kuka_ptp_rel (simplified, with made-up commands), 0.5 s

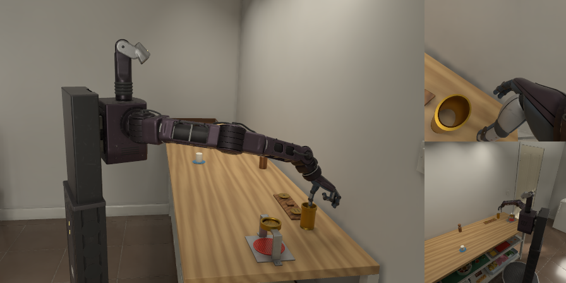R joints 92 54 -115 51 84 -41 36, 614 -482 119, 0 0 -100, 88 -48 0, 70, tips 12 -2 104, 20 81 105, 5 81 105, -8 34 55, -18 33 50. Torso joints 679. Base. Camera -301 -1295 627, 48 84 -25, 87 -48 4

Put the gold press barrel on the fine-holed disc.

PTP_REL {A1 4.30, A2 0.22, A3 -5.03, A4 9.95, A5 -6.96, A6 -1.28, A7 12.82}
GRIP(70.7)
SET_torso({t1 -1.3})
